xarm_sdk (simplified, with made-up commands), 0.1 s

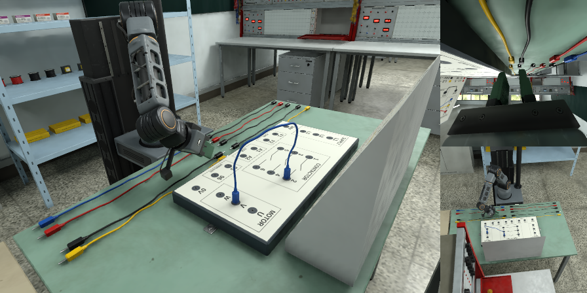R 415 -101 63, 5 74 -67, -99 -5 -13, 22. Base. Camera 906 -589 431, -59 66 -46, 76 64 -5
arm.set_servo_cartesian([414.5, -101.4, 62.5, -169.4, 46.9, -79.2])
arm.set_gripper_position(198)
base.move(0.0, 0.0, 0.0)

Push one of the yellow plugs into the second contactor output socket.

arm.set_servo_cartesian([414.3, -99.1, 53.8, -167.9, 50.7, -82.0])
